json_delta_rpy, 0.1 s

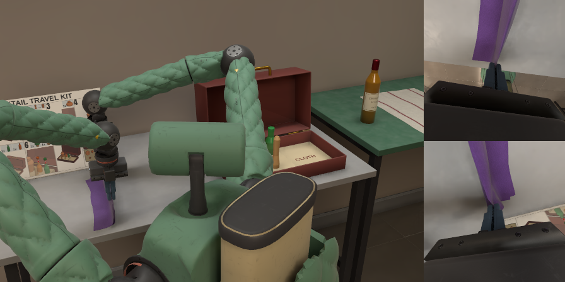R 758 -311 99, 1 0 -100, 57 82 0, 2. L 538 -157 98, 0 0 -100, -58 -82 0, 2. Base. Camera -517 701 956, 54 -71 -45, -79 -61 0

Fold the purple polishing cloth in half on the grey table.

{"right": {"position": {"x": -8.5, "y": -11.5, "z": -13.3}, "grip": 0.03}, "left": {"position": {"x": -8.0, "y": -11.6, "z": -12.9}, "grip": 0.03}}
